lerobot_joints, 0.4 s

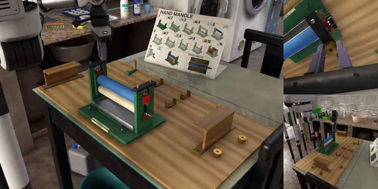R joints -84 93 77 131 80 98 150, 577 109 217, 0 0 -100, 32 95 0, 24. Torso joints 661. Base. Camera 5 -724 609, 59 64 -49, 73 -68 0
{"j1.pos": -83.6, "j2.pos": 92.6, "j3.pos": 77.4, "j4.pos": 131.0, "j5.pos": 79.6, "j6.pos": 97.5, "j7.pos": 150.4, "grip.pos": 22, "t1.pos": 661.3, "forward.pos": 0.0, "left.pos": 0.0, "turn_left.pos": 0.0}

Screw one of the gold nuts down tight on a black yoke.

{"j1.pos": -83.5, "j2.pos": 92.7, "j3.pos": 77.4, "j4.pos": 131.1, "j5.pos": 79.5, "j6.pos": 97.5, "j7.pos": 150.1, "grip.pos": 34, "t1.pos": 661.3, "forward.pos": 0.0, "left.pos": 0.0, "turn_left.pos": 0.0}
